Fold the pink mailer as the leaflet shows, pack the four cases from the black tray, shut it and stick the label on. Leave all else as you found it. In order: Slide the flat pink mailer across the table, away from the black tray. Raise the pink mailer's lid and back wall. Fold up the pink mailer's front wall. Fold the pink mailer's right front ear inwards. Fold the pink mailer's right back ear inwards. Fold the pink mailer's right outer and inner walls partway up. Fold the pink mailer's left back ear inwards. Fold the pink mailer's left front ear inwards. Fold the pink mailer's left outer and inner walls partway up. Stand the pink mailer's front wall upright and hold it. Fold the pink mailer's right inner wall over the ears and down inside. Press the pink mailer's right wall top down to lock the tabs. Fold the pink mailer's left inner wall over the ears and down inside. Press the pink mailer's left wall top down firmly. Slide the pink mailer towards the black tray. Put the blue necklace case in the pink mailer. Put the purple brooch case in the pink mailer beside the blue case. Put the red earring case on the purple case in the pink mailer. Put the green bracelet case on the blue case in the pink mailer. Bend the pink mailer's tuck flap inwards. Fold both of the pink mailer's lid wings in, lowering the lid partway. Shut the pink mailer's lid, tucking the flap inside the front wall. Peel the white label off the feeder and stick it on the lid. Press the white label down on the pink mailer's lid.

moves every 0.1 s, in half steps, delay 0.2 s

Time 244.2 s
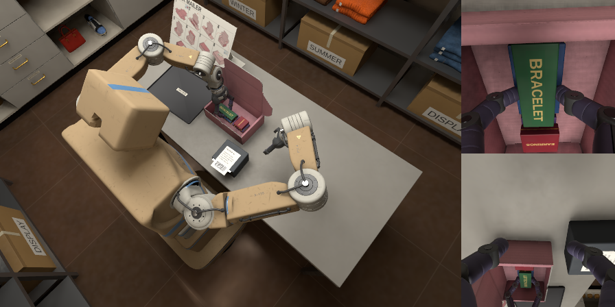C566 R519745368475594524431500428064t500459646i500540647e531669297 L469773427515598486569500573034t500524646i500474646e407683441

R504476510510500510500t500512500i500488500 L496496498t500492498i500512497
R511454520521500522500 Lt500501500i500501500
R512446524528500526500t500512500i500488500 L497494500t500502500i500498500
R512448524528500526500t500512500i500488500 L497484500t500504500i500496500
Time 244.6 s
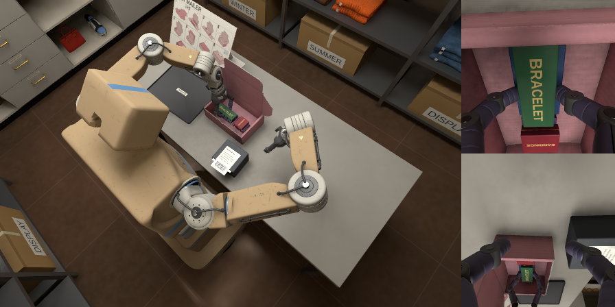C566 R520742369470591528431500428054t500465647i500535647e531669296 L469773427515598486569500573034t500525646i500474646e407683441

R512446527528500526500t500505499i500494499 L493448498t500510500i500490500
R511448526526500528500t500515495i500480493 L486414502t500511500i500489500e484440501
R509448524526500528500t500504499i500495499 L467414517t500508500i500493500e469438510
R512448524528500526500t500512496i500484495 L447432534499502501500e453456523
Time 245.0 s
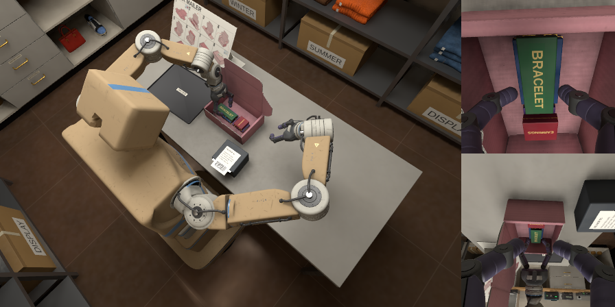C566 R523731375453576545431500427029t500477646i500523646e532672291 L468766427516598486569499573048t500532646i500468647e406680441

R511448526526500525500t500495502i500506503 L431460549
R511450526525500526500t500496502 L419478560
R509450527526500528500 L415486564
R508452529528500526500i500504502 L416486566
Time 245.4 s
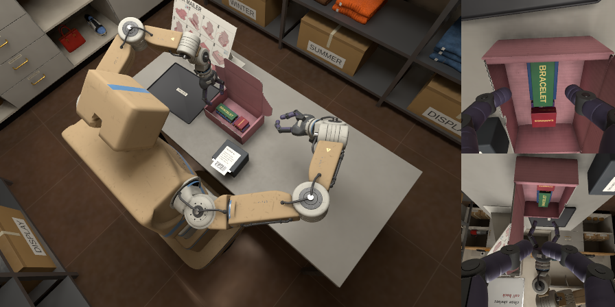C566 R526719381440555558431501427013t500484644i500514644e533676291 L457753436516598486569500572058t500538646i500463647e395670447

R500458535522500520500 L430478566495500494500
R490468548514502515500 L450468566486502485500
R480480560508502509500 L480452566474502475500
R473490567 L507442562466502466500
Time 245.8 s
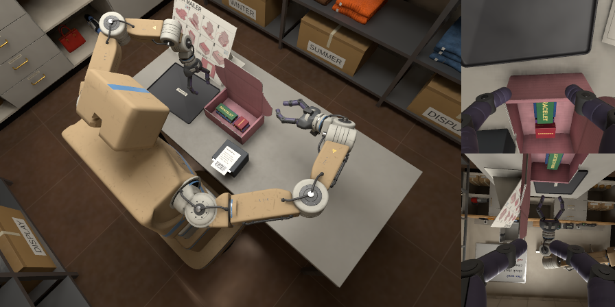C566 R527710389432534565431501427024t500480646i500520647e534681294 L441750450519597483569500572058t500538646i500463647e377668454

R467498564 L521440560461504462500
R463502560 L525440559463504461500
R455510554 L527436557462502459500
R453514544 L523442550464502462500
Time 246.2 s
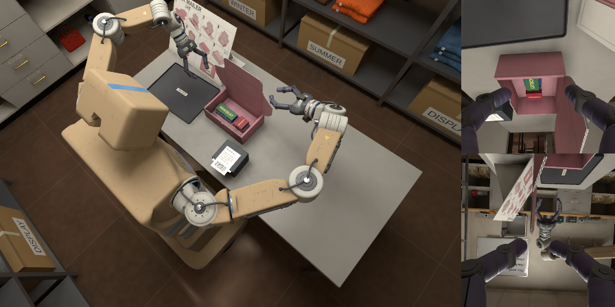C566 R521708403431531566431501428024t500480646i500520647e532683304 L443738463540582459571501570058t500538646i500463647e369670456

R470510523 L512460530479502475500
R486502505
L500496494
L499498493500500500500
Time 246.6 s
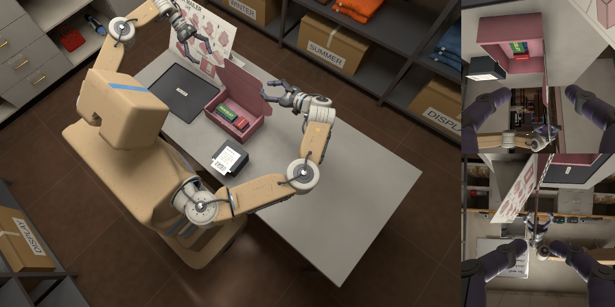C566 R514711411432531566431501428024t500480646i500520647e531686311 L448728473555561444572499569058t500538646i500463647e380675454

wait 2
L499498496
hold
R497498494
hold
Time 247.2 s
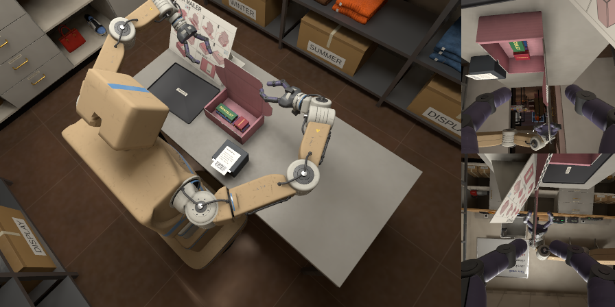C566 R514711411432531566431501428024t500480646i500520647e531687311 L448728472555561443572499569058t500538646i500463647e380675454

hold
hold
R488502508499500501500 L506504492500498500500t500488500i500512500
R481506521497500503500 L514510489499496501500
R478508526497500503500 L517514486499496501500t500488500i500512500
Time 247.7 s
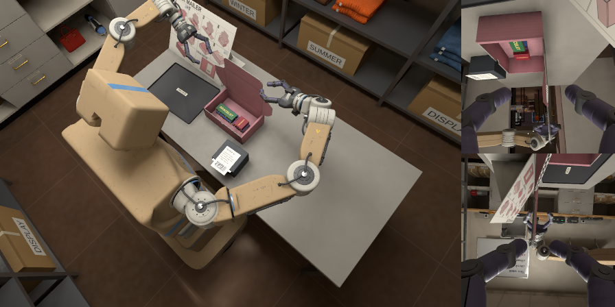C566 R514711411432531566431501428024t500480646i500520647e531687310 L448728472555561443572499569058t500538646i500463647e380675454

R477508525497500503500 L517514486499496501500t500499500i500502500
R478506518 L516514488499496501500t500495499i500508498
R486504511 L516510488500496500500t500495500i500505500
R491500503 L509506489500496500500t500495500
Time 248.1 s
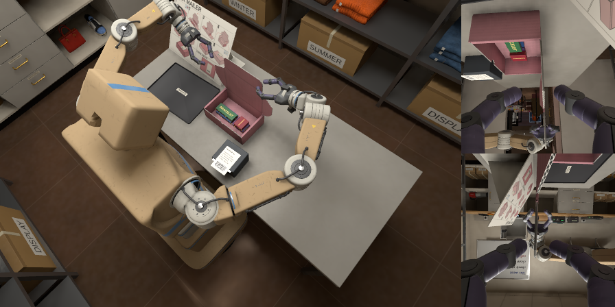C566 R510713416431531565431498428024t500480646i500520647e530688315 L452731470556561444570501571034t500525646i500474647e382677454

R496498498 Lt500499500i500502500
Lt500493498i500511497
L497496497t500497499i500504499
Lt500493498i500509497
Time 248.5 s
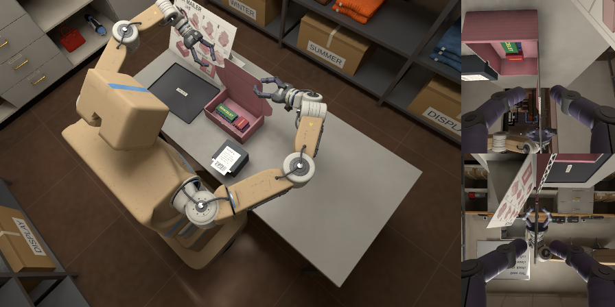C566 R508714418431531565431498428024t500480646i500520647e529689317 L454733469557561445569501573026t500521646i500479646e382679455

Lt500503502i500495502
hold
hold
L499498493t500502500
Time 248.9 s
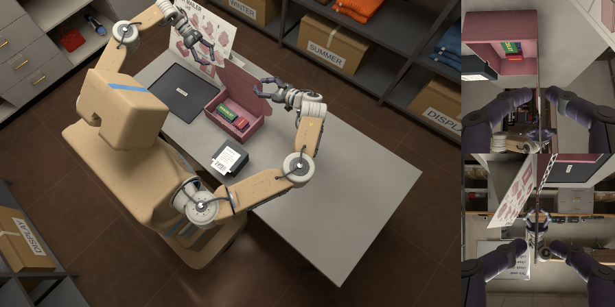C566 R508714418431531565431498428024t500480646i500520647e529689317 L454733470557561445569501573013t500516644i500486644e382679454

L499498490
hold
hold
Rt500503500i500496500
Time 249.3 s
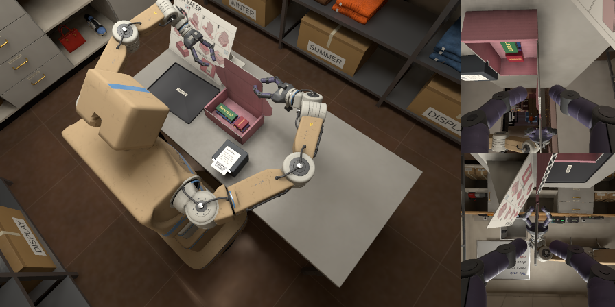C566 R508714418431531565431498428024t500480646i500520647e529689317 L454733469557561445569501573024t500520646i500480647e382679455

Rt500505500i500494500
hold
Rt500505500i500494500
Rt500505500i500494500
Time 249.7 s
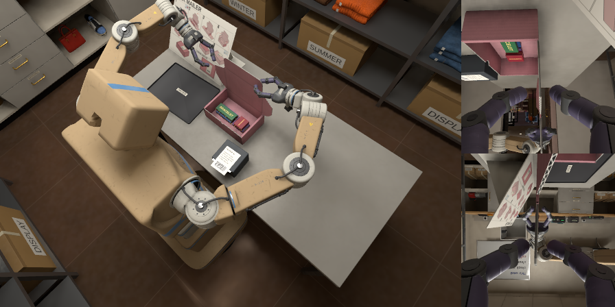C566 R508714418431531565431498428017t500483646i500517647e529689317 L454733469557561445569501573024t500521646i500480647e382679455

Rt500505500i500494500
Rt500505500i500494500
Rt500505500i500494500
Rt500505500i500495500
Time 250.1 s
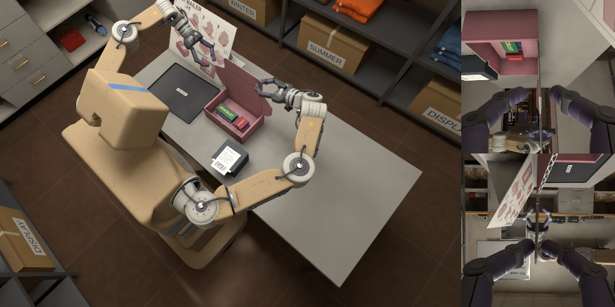C566 R508714418431531565431498428005t500489646i500510647e529689317 L454733469557561445569501573024t500521646i500480647e382679455

R495498494509500492500t500503499i500494498
R492498491520500481500t500512493i500480489
R489498488531500471500t500521487i500468478
R486498485535500467500t500525484i500464474
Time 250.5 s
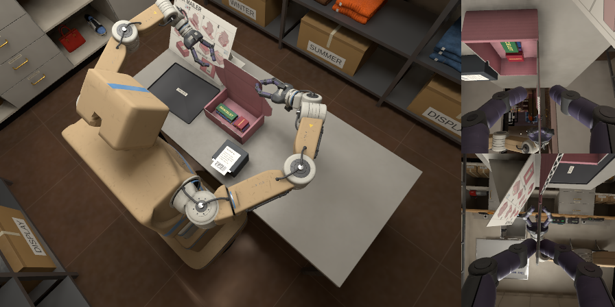C566 R508714418432531567431504428000t500491647i500507648e529689316 L454733469557561445569501573024t500521646i500480647e382679455

R484502483539500463500t500524485i500465475
R484504480542500460500t500524485
R484510480547500456500
R484514480549500453500
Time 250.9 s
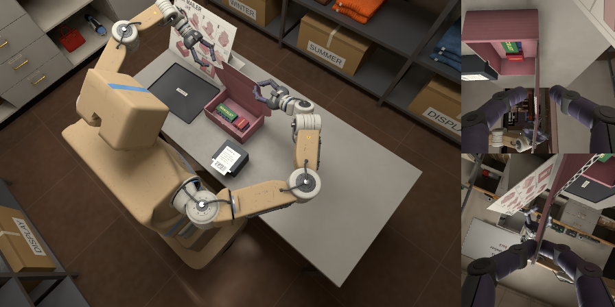C566 R505715415440528575437540434000t500493645i500506646e532692306 L454733469557561445569501573024t500521646i500480647e382679455

R484520480551500452500
R485526484550502450500
R488532487548502452500e496532479
R492534488548500452500t500526485i500467477e495532486
